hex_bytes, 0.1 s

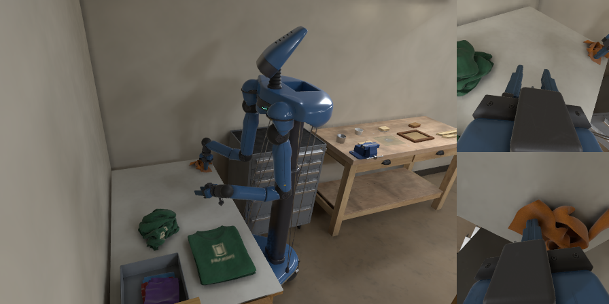R -136 1190 1926, -2 100 1, -93 -2 37, 0. L -141 1047 1435, -73 41 55, 61 0 80, 40. Base. Camera 1206, 1 48 88, 100 -3 0

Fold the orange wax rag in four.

7F77F07F4800800800F36800800800800800800927800800800
